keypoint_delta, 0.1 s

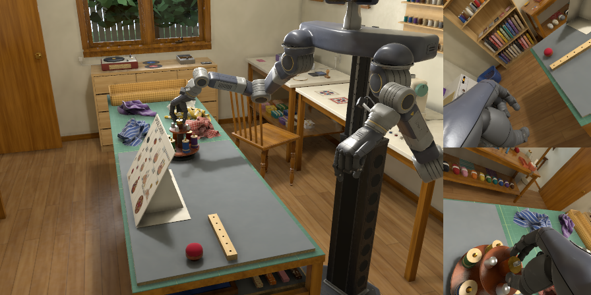R -201 650 1847, 0 100 0, -87 0 49, 26, tips 15 26 125, 24 67 126, 6 68 125, -10 40 66, -21 39 60. L 333 525 1026, 0 100 0, 94 0 35, 19, tips 15 -23 124, 15 -70 125, 7 -43 74, -10 -40 66, -21 -39 60. Base. Camera 841, -1 39 92, 100 2 0

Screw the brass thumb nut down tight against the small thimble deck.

R500502499496500503504500498t500502500i499497500m500496500r500500500l500500500 L500500500504500501496500498t500500500i500500500m500500500r500500500l500500500 B500500500
